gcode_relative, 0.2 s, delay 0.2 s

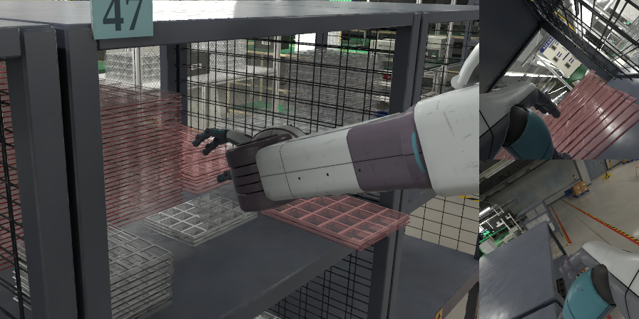R 440 -339 1434, 80 -29 -52, -40 -91 -9, 119, tips 21 -14 152, 30 130 154, 6 130 155. L 944 -233 899, 64 25 -72, -76 6 -65, 83, tips 21 -28 154, 30 -117 154, 6 -145 152. Camera -20 819 1363, 61 -73 -30, -76 -65 2

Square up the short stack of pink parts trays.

T1 G91 G1 X0.0 Y0.1 Z0.0
T2 G91 G1 X-2.7 Y-0.4 Z-0.9 A0.2 B-0.7 C0.0 S83.3
T2 M100 (thumb) 0.3 1.3 0.4
T2 M100 (index) -0.3 -1.1 0.3
